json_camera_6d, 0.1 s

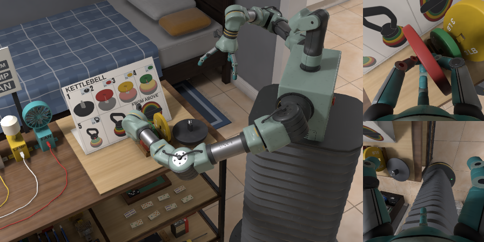R 172 -231 1991, -18 80 56, 98 13 14, 142, tips 0 -94 139, 82 47 139, -81 47 139. L -177 55 1928, -2 21 98, 89 -43 11, 9, tips 0 22 147, 6 -5 147, -6 -4 147. Base. Camera 2202, -4 -76 -65
{"right": {"position": [0.172, -0.231, 1.991], "rotation": [-0.044, -0.581, 0.813, 0.982, 0.126, 0.142], "gripper": 0.142, "thumb": [0.000, -0.094, 0.139], "index": [0.082, 0.047, 0.139], "middle": [-0.081, 0.047, 0.139]}, "left": {"position": [-0.177, 0.055, 1.928], "rotation": [-0.446, -0.878, 0.175, 0.895, -0.433, 0.111], "gripper": 0.009, "thumb": [0.000, 0.022, 0.147], "index": [0.006, -0.005, 0.147], "middle": [-0.006, -0.004, 0.147]}, "base": [0.000, 0.000, 0.000]}

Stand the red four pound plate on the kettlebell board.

{"right": {"position": [0.172, -0.231, 1.991], "rotation": [-0.043, -0.581, 0.813, 0.982, 0.126, 0.142], "gripper": 0.142, "thumb": [0.000, -0.094, 0.139], "index": [0.082, 0.047, 0.139], "middle": [-0.081, 0.047, 0.140]}, "left": {"position": [-0.176, 0.055, 1.929], "rotation": [-0.446, -0.878, 0.176, 0.895, -0.433, 0.109], "gripper": 0.027, "thumb": [0.000, -0.009, 0.129], "index": [-0.029, 0.017, 0.111], "middle": [0.027, 0.016, 0.114]}, "base": [0.000, 0.000, 0.000]}
